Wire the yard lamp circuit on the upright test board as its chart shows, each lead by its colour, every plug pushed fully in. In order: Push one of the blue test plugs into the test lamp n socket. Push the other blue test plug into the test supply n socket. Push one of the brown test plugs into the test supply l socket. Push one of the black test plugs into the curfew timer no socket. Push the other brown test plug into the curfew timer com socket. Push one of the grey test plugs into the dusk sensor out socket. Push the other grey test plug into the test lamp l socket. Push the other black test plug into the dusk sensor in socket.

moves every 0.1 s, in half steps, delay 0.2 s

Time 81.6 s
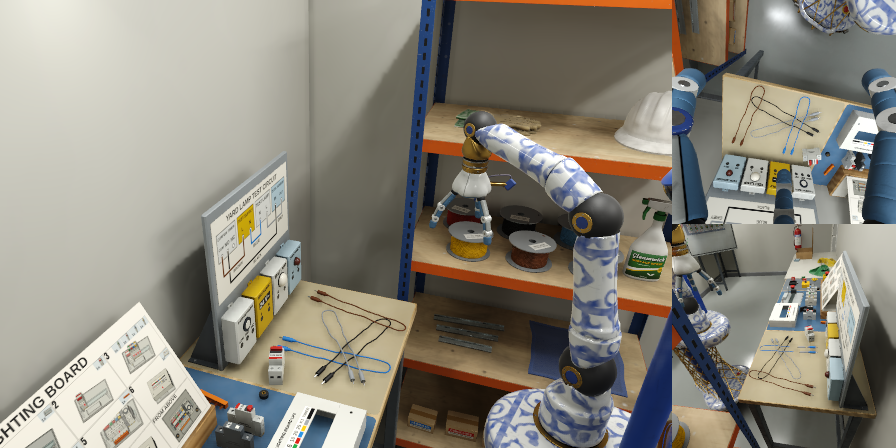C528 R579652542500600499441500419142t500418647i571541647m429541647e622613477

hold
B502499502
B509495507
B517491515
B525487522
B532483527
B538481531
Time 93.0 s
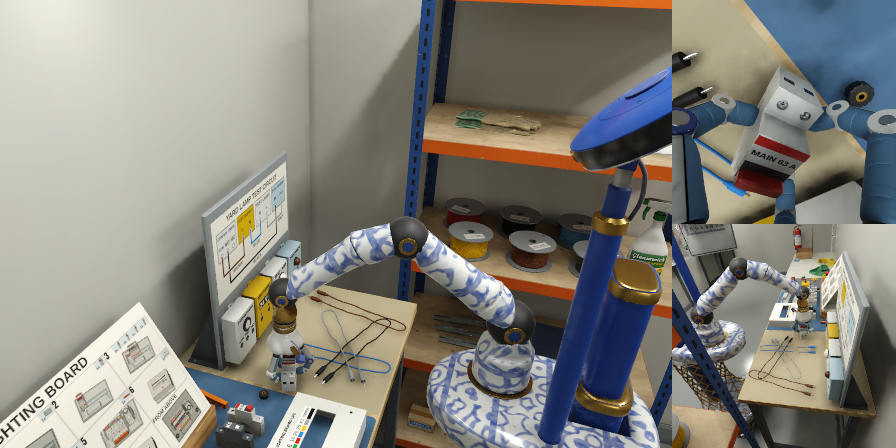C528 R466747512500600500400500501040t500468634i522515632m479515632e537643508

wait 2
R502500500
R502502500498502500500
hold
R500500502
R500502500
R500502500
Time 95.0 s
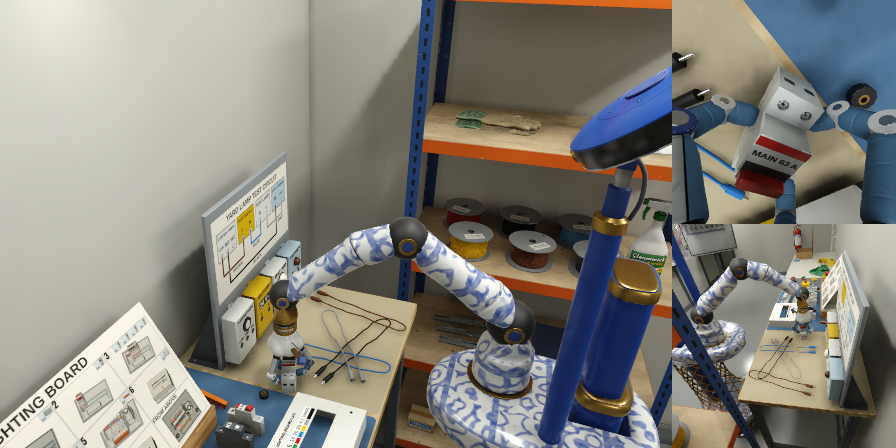C528 R466748512499600500400499500041t500468634i522515632m478515632e537643508

Rt500498503i503501500m497501500
R500498500t500494506i509504505m492504505
R500492500498502500500t500488511i515506513m485507513
R500476500t500489509i514506513m487506513
R502460500500500500500t500495505m491504509
R502444500
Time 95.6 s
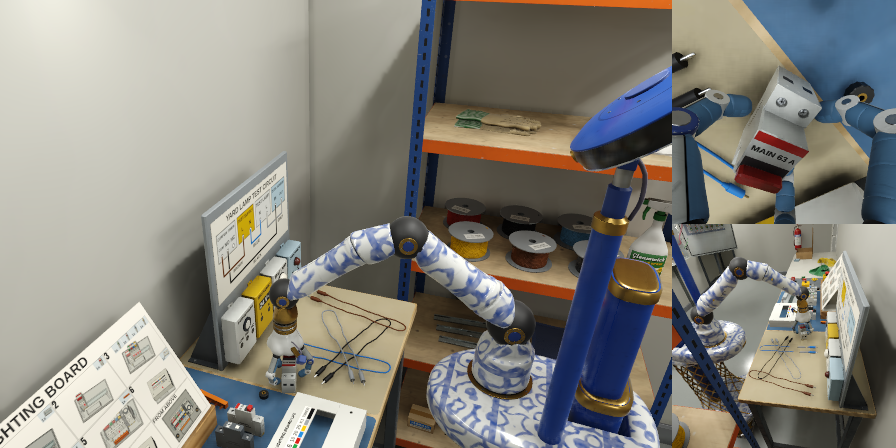C528 R466748512499600500400499500058t500460641i530519638m470519638e537643508

R502432502m499500501
R502430502
R500438500i500499500m500499500
R500454500
R500474500
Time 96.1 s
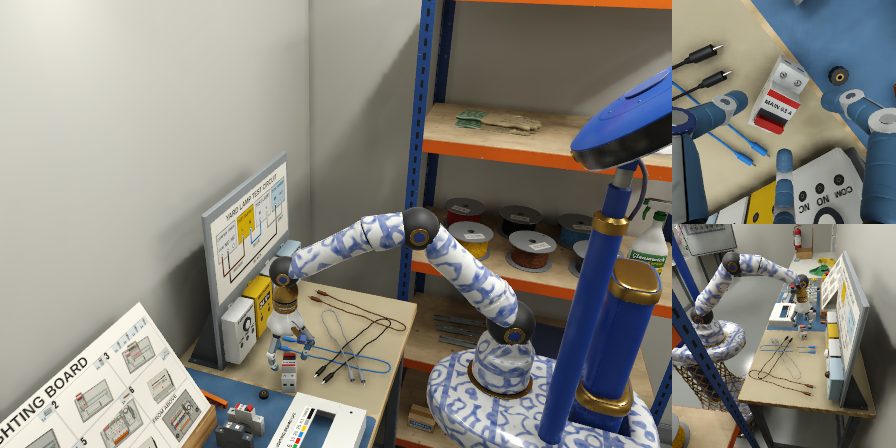C528 R467732512499600500400499500074t500455646i539523646m461523646e542637508

R500488500
R500496500
hold
hold
hold
hold
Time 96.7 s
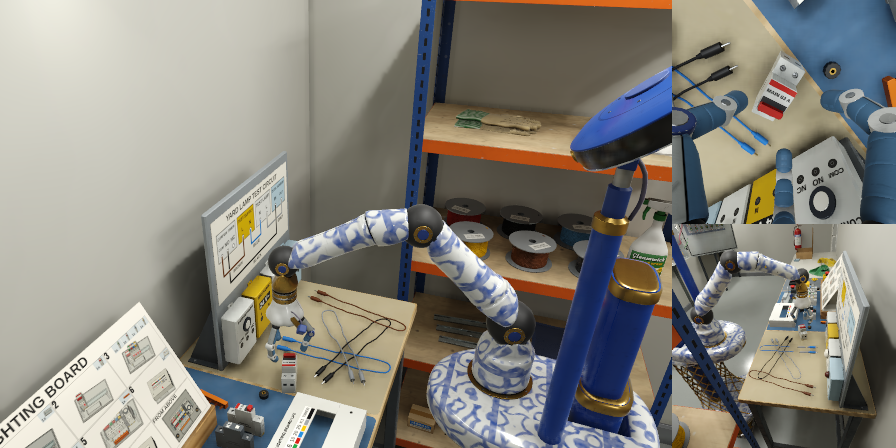C528 R466725512499600500400499500074t500455646i540523646m461523646e544635508

R500502500
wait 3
R500498514502492500500t500506494i495497496m505497495
R501498530502482500500t500510490i490495489m510494488
R502498546500468500500t500513487i489494487m511494487
R502498559500454500500t500512491i490495490m509494490
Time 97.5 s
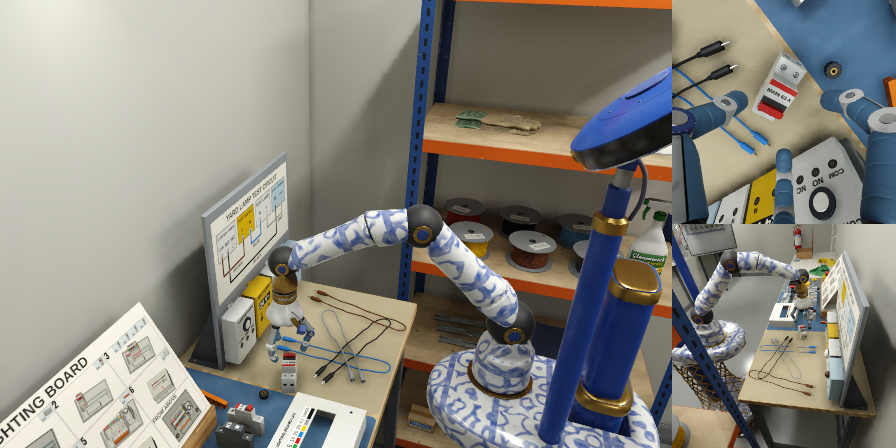C528 R466725513499600500400499498072t500456645i538522646m462522646e544635508

R500498563500444500500i491495495m508495496
R500498561502440498500i497498499m503498499
R502498559502438498500t500502500i496497500m504498500
R502500559502438500500t500500502i499499500m501500500
R502508559500438500500t500495503i495497498m505497498
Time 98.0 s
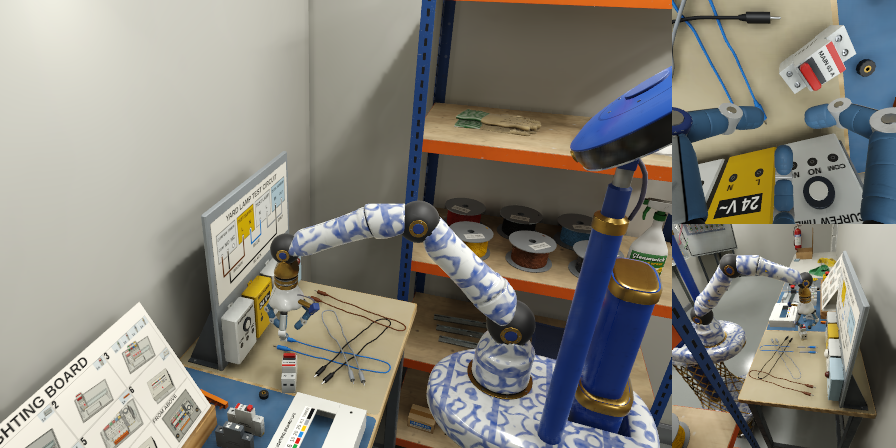C528 R467725528500600500411500455039t500473633i524514633m476513633e544637517

R500518559500438500500t500495501i499500500m501500500
R500528559502442500500t500503498
R501534553502450500500
R500532538500466502500
R500524524500484502500
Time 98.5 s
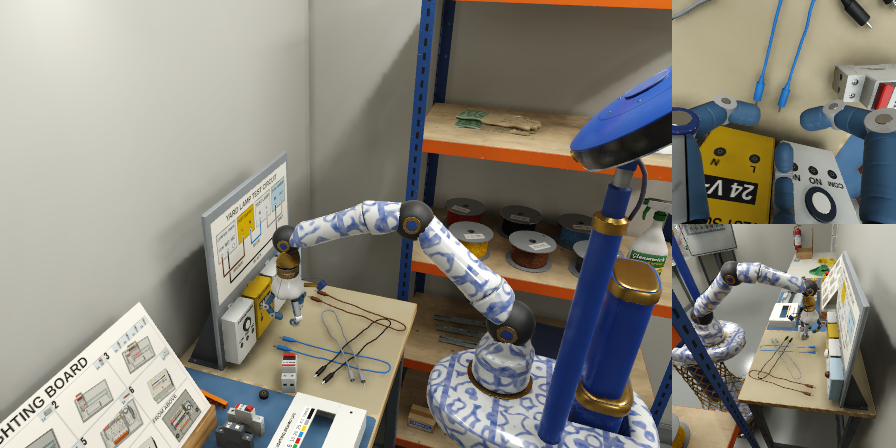C528 R467729545501600500451501413037t500469634i521512632m479512632e543642528

R502514510502494500500
hold
R500498500500500500500
hold
R502502500
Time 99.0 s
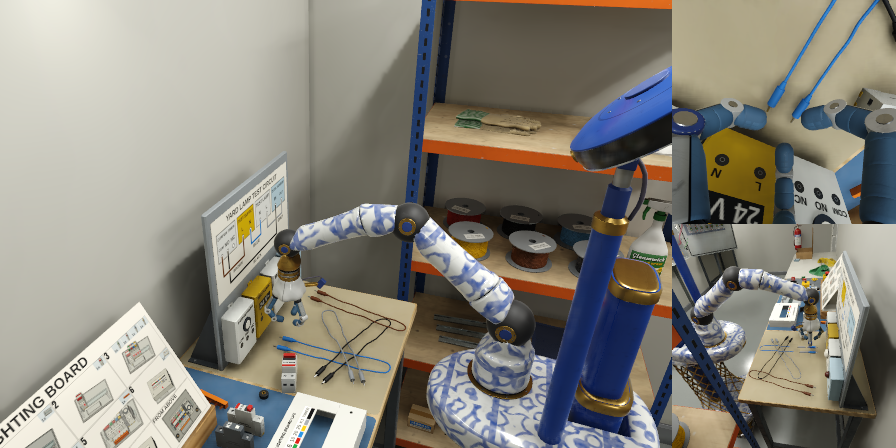C528 R467734550501600501467501406034t500475632i522513633m479513633e542645532

R504512499
R506524501
R511546502
R514564502498500502500
R510564500
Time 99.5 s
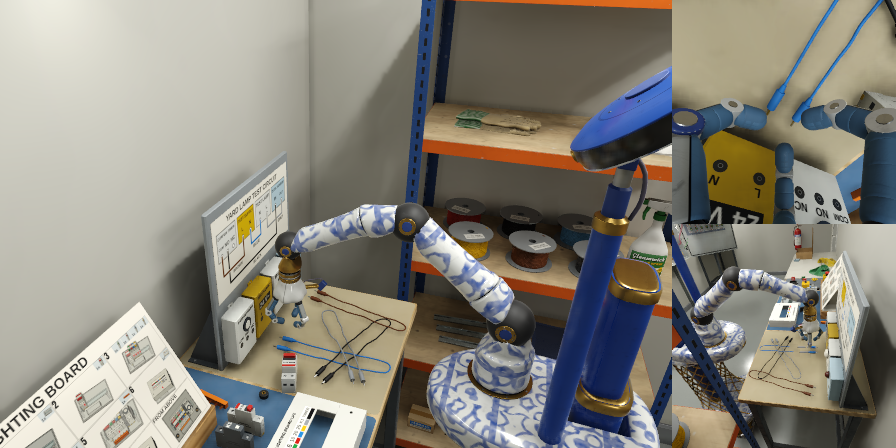C528 R467736551500600500466501406034t500475632i522513633m479513633e542645532

R506554499
R504536499
R506520499
R506508499
hold
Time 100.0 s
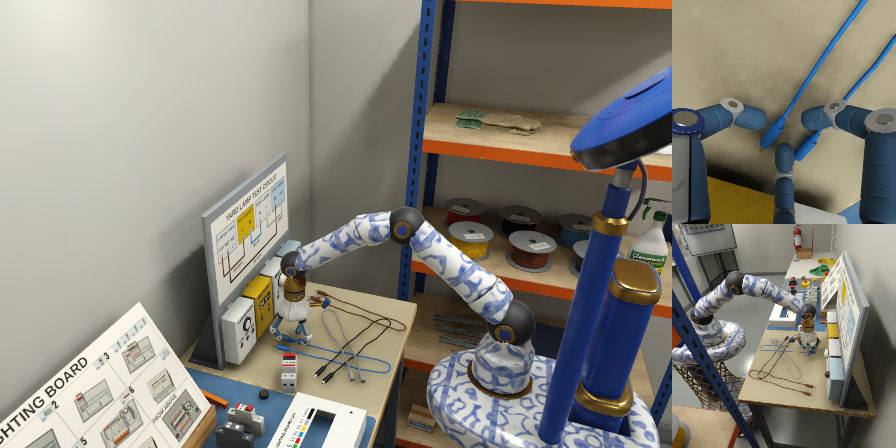C528 R470751551500600500467500406034t500475632i522513633m479513633e540649534

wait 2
R502500500
R500504500
R500506500
R500506500
R500506500
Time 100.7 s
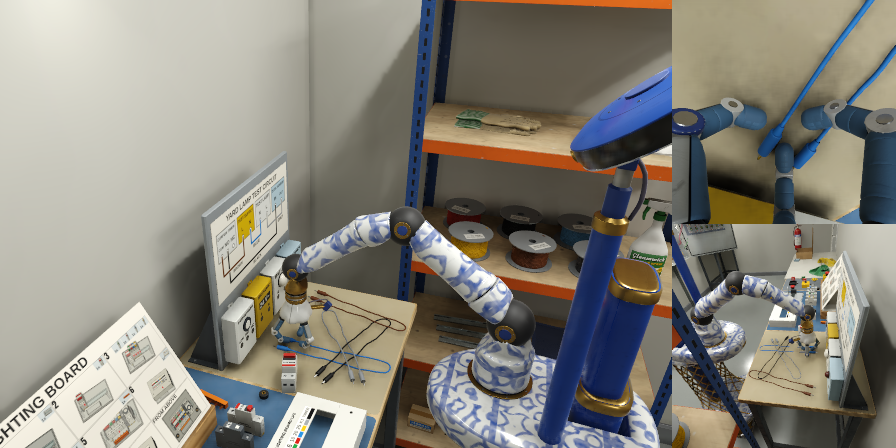C528 R471753550499600500466500406034t500475632i522513633m479513633e540649535

R500506500
R500506500
R500506500
R500508500
R500498500
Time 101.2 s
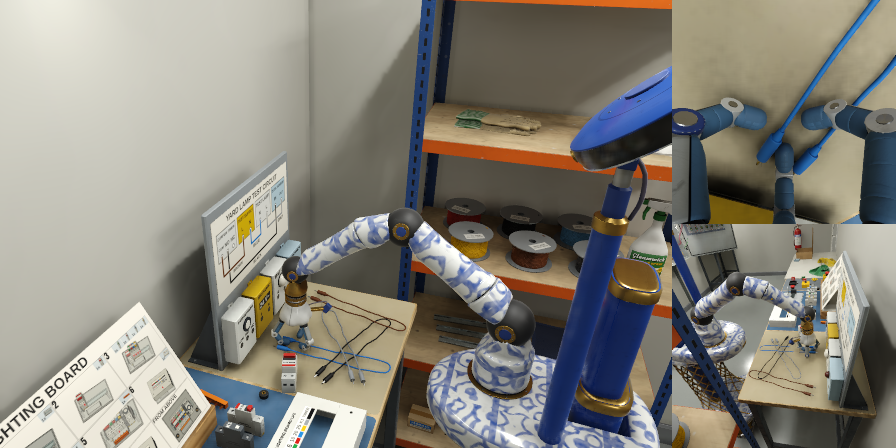C528 R471755550500600500466500406034t500475632i522513633m479513633e540650535

hold
R500500500
hold
hold
hold
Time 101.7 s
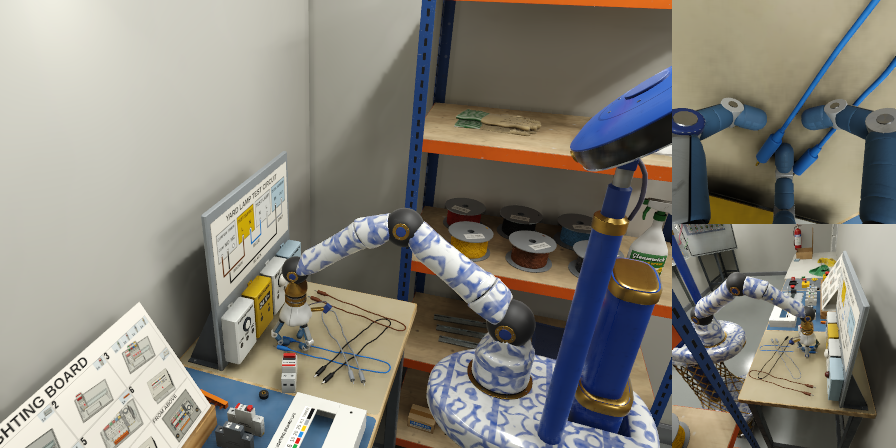C528 R471755550500600500466500406034t500475632i522513633m478513633e540650535

Ri500499500
R498500500500502500500
R494500499500506498500
R494500499500508498500
R496500499
Ri500501500
hold
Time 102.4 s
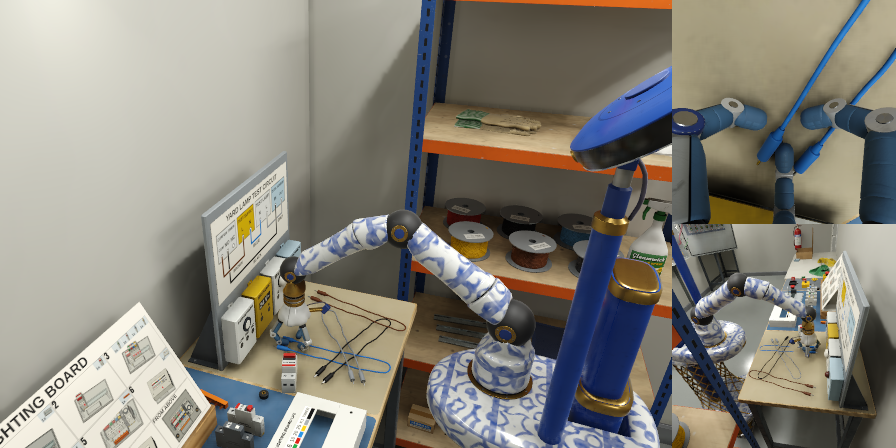C528 R470755550501600500463500407034t500475632i522512633m478513633e539651534

hold
Rt500504500i496498500m504497500
Rt500505500
Ri496498500m504497500
Rt500503500i496498500m504497500
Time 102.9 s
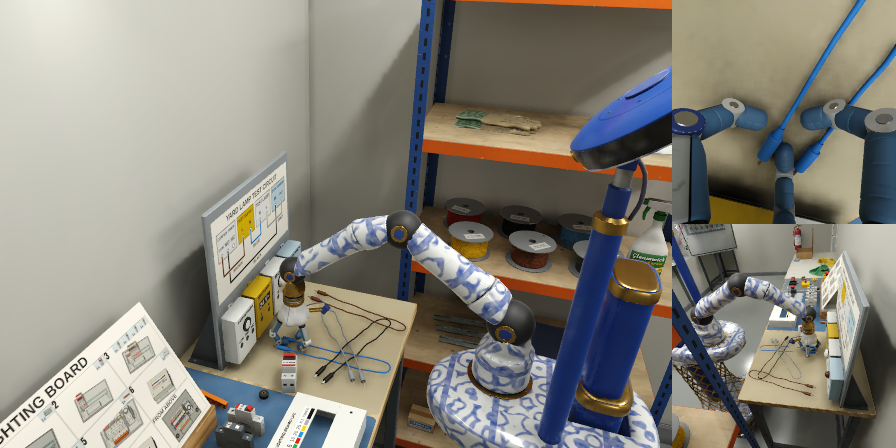C528 R470755550500600500463500407031t500477632i520512633m480512633e538651534

Rt500503500i496498500m504498500
Rt500503500i496497500m505498500
Rt500503500i496497500m505498500
Rt500504500i496497500m504497500
Rt500504500i496498500m504497500
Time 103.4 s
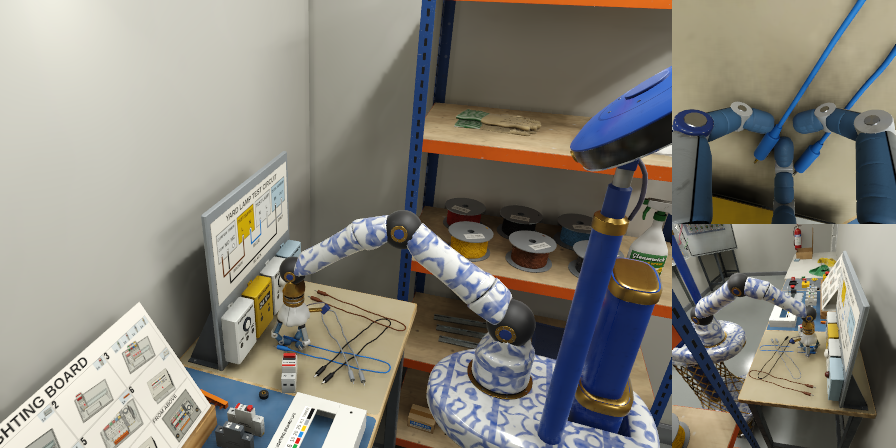C528 R470755550500600500463500407018t500482632i515508633m486508633e538651534

Rt500504500i495498500m504497500
Rt500498500i495498500m500500499
Ri495498500
Ri495497500m499500499
Ri496497500
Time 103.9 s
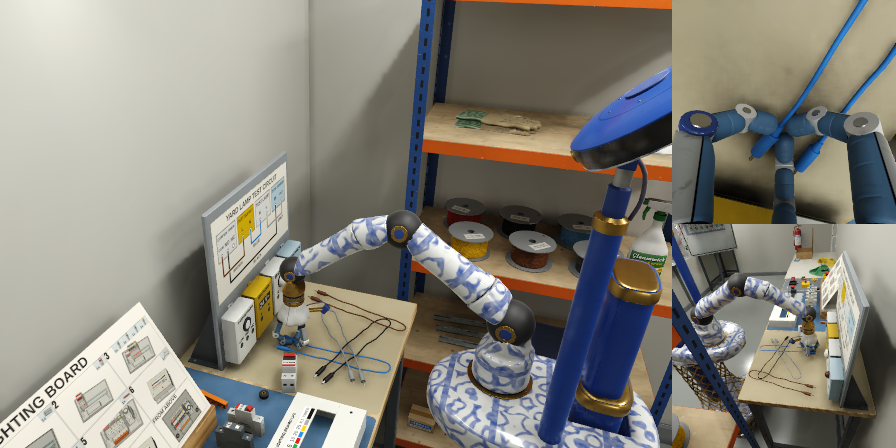C528 R470755550500600500463500407010t500484633i509505633m489507633e538651534

Ri496497500
Ri495497500
Rt500503499i497498498m502499499
Rt500511494i489493489m512493491
Rt500518488i482489479m520488482
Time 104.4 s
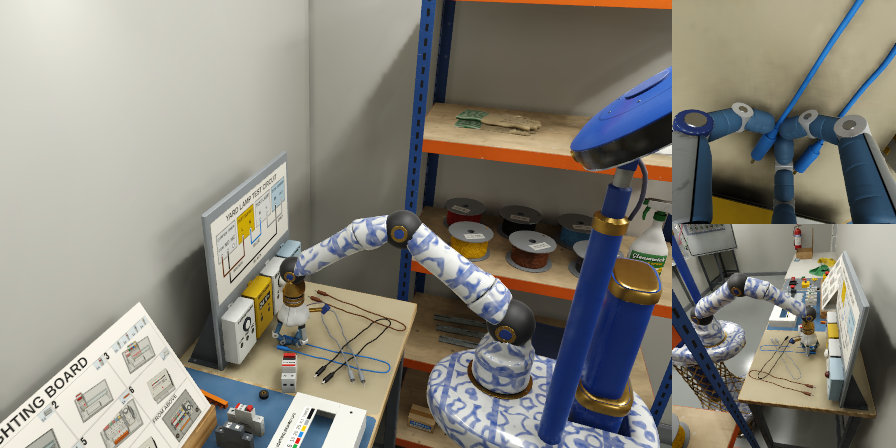C528 R470755550500600500463500407007t500482633i503502633m488507632e538651534

Ri482489480m519489483
Rt500513492i484491485m515491488
hold
hold
Rt500513492i483490484m516491487
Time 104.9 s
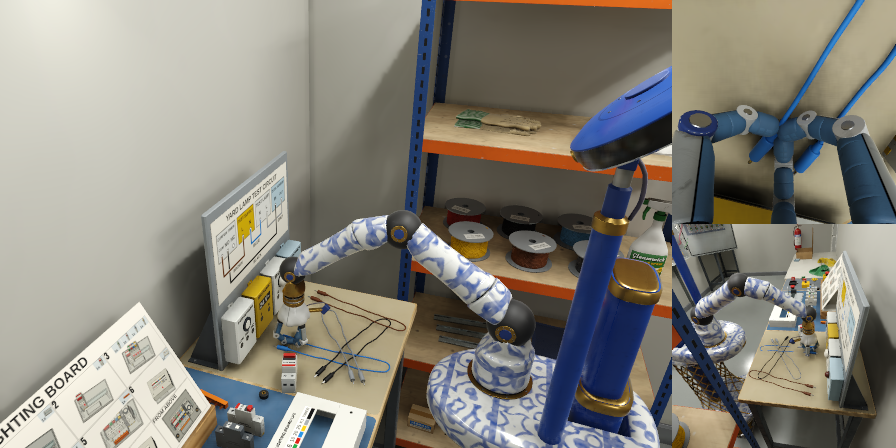C528 R470755550500600500463500407001t500486631i502501631m492504630e538651534

hold
Rt500512492i485491485m514492488
R500498500t500504496i496497493m506497494
Rt500494500i512506500m493504500
Rt500489501i519511501m487508501
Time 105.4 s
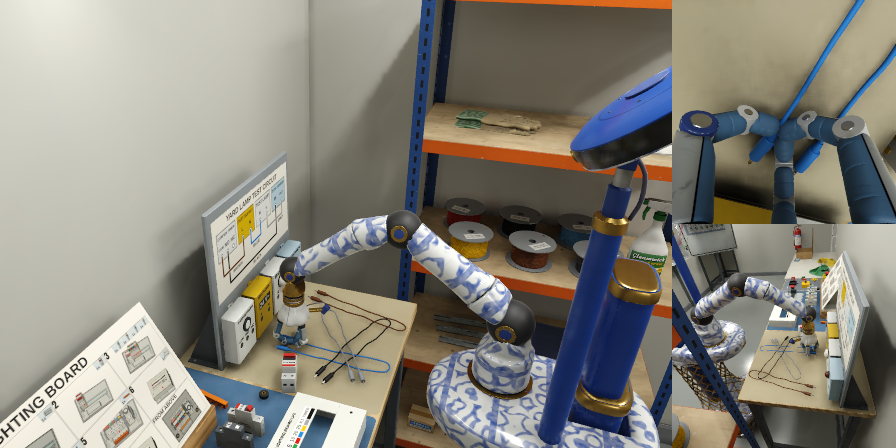C528 R470755550500600500463500407001t500487632i502502632m492505631e538651534

Rt500488502i521511502m487507503
Ri514508502m490505502
Rt500497500i506503501
hold
Rt500501500i499500500
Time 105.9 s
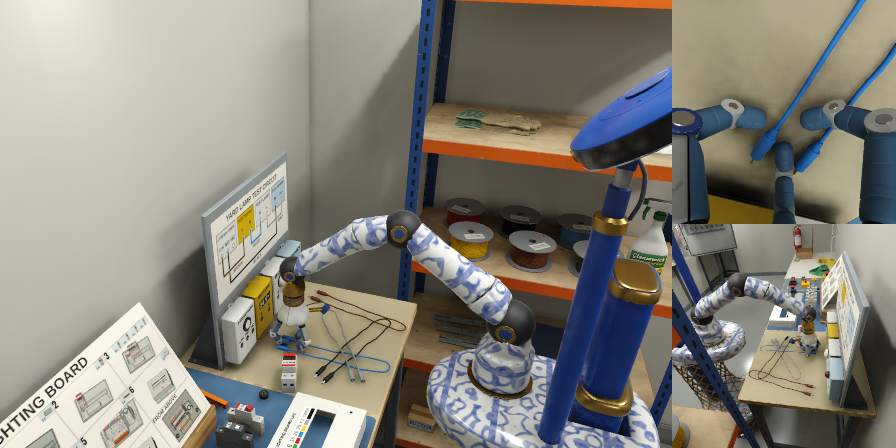C528 R470755550500600500463500407034t500474633i522513633m479512632e538651534

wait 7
R500498500
R500494500
R500488500
R500482500
R500478500
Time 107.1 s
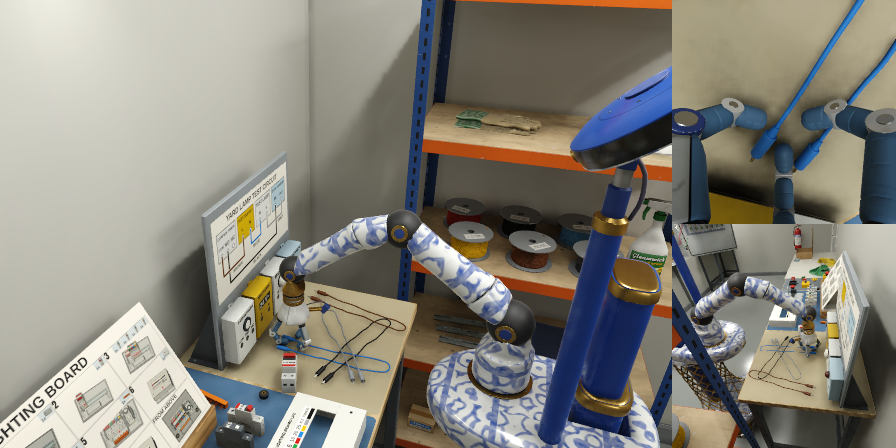C528 R470754550500600500463500407034t500475633i521513633m478512632e539651534

R502472500
R502470500
R500470500
R500476500
R500482500
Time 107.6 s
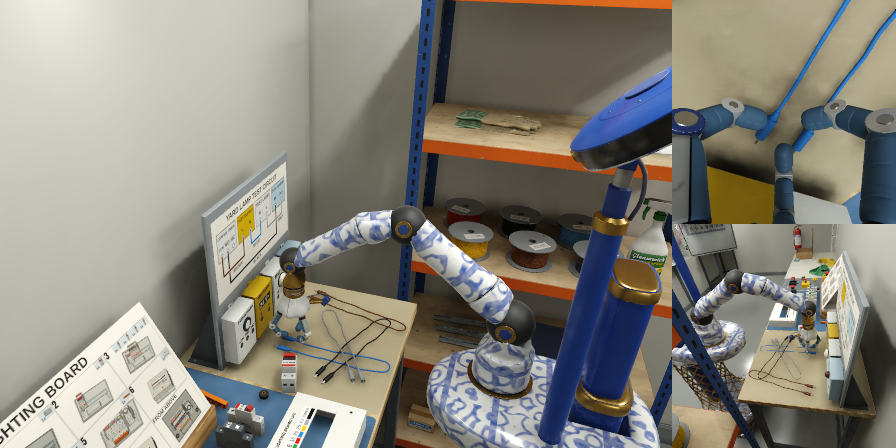C528 R470748550500600500463500407034t500475633i521513633m478512632e541648533

R500488500
hold
hold
R501510504500502500500
R501524504500506500500
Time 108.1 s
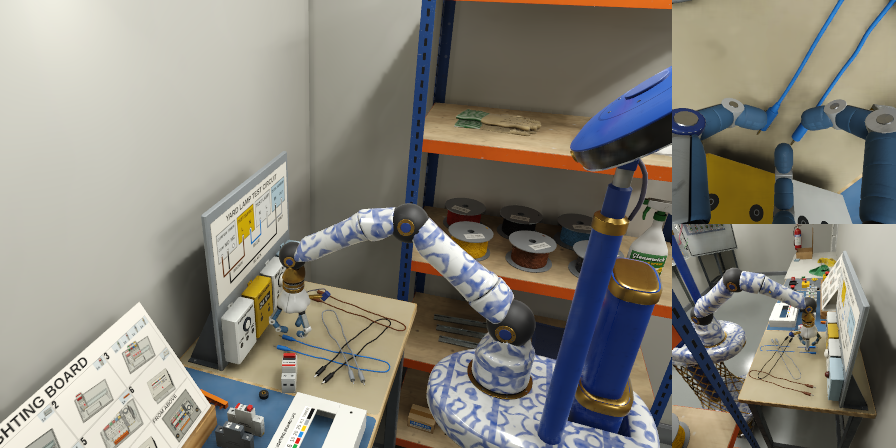C528 R470744550500600500463500407034t500475633i521513633m478512632e542646533

R501540504500508500500
R501548504502506502500
R500540502
R500524500
R500514500
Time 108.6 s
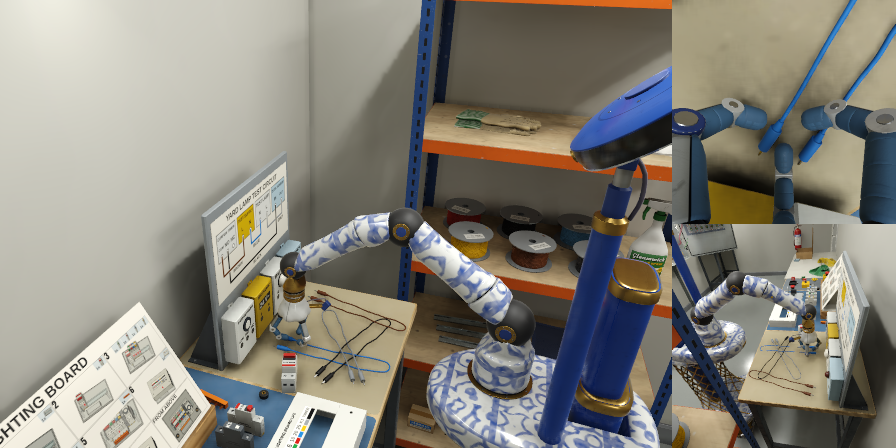C528 R470753551500600500458500409034t500475633i521513633m478512632e539650534

R500506500
R500502500
hold
Ri501500501
hold
Rt500502500i498498501m502499500
Rt500505500i496497500m504498500
hold
Rt500504500i496498500m504498500
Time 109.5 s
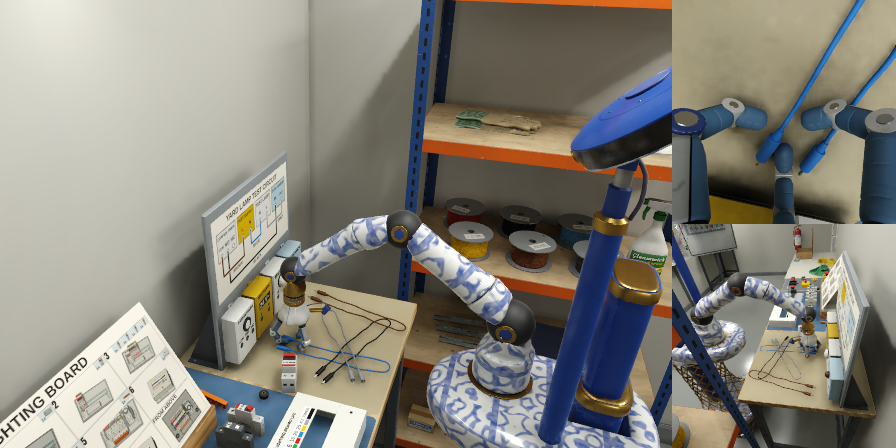C528 R470755551500600501458500409034t500475633i521513632m478512632e538651534

Rt500503500i496498500m504498500
Rt500503500m504498500
Rt500503500i496498500m504498500
Rt500503500m504498500
Rt500503501i497498501m504498501
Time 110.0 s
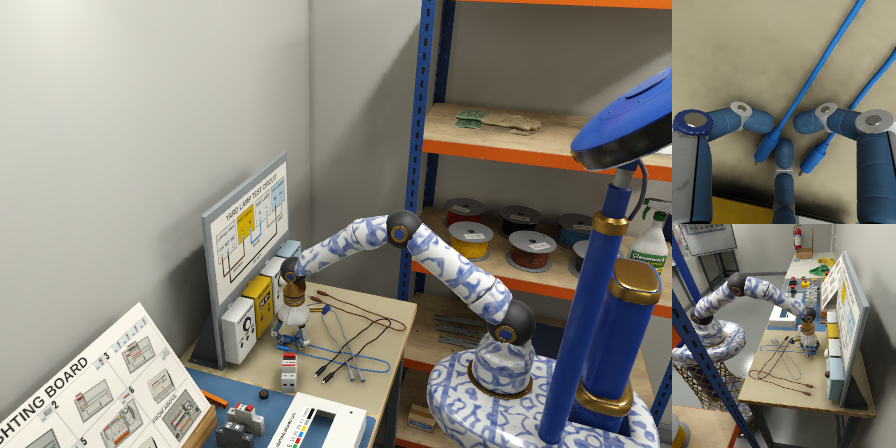C528 R470756551500600501458501409021t500482632i515509632m484509632e538651534

Rt500504501i497498501m504498501
Rt500504500i496498500m504497500
Rt500499500i496498500m499500500
Ri496497500
Ri496497500
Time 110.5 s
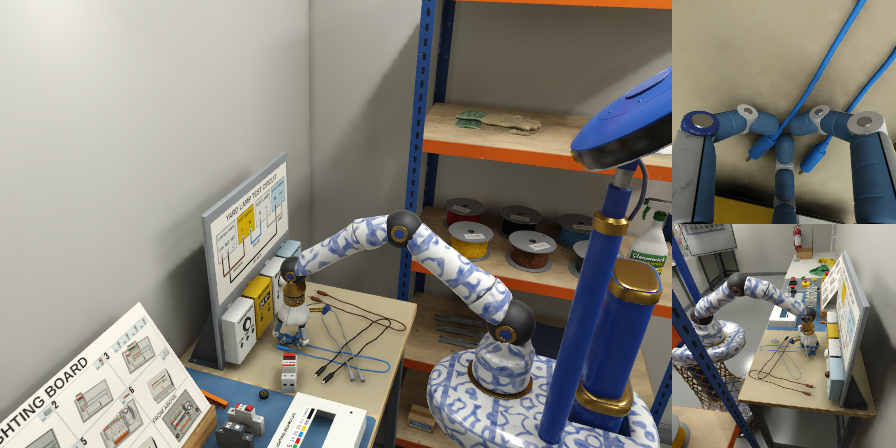C528 R470755551500600501458501409010t500486633i511507633m489507633e539651534

Ri496497500
Rt500499500i496498500
Ri496498500
Ri496498500
Ri496498500
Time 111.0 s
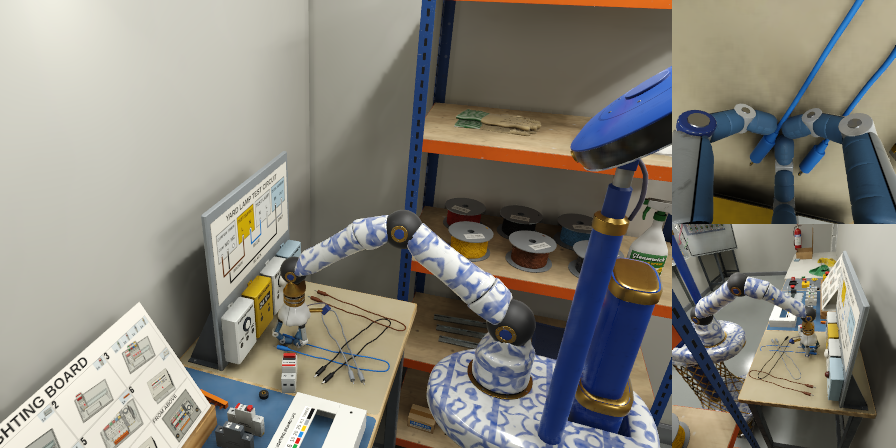C528 R470755551500600501458500409008t500484632i505503632m488507632e539651534

Ri496498500
Rt500508496i492495493m509494494
Rt500515491i484491483m518489485
Rt500520486i479488474m524486477
Rt500518488i480488478m520489482
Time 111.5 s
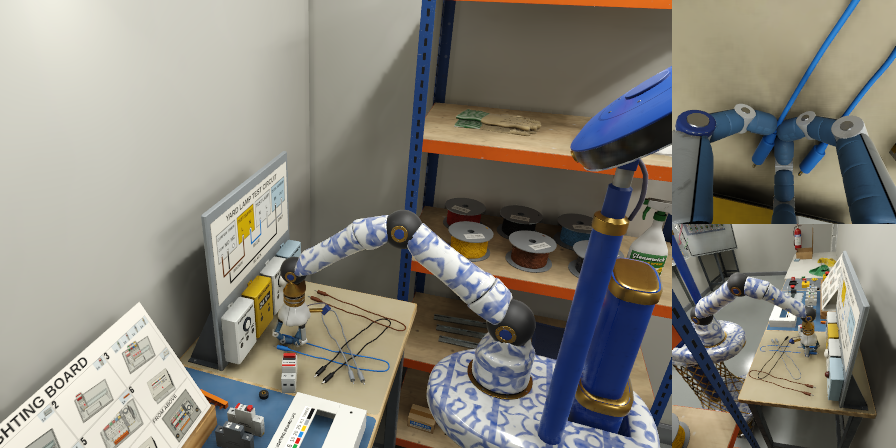C528 R470756551500600501458500409005t500484632i501501632m488507632e539651534

Rt500513491i484490484m515491487
Rt500509495i488492490m511494492
Rt500508495i489493491m510495493
hold
Rt500512492i485491486m514492489
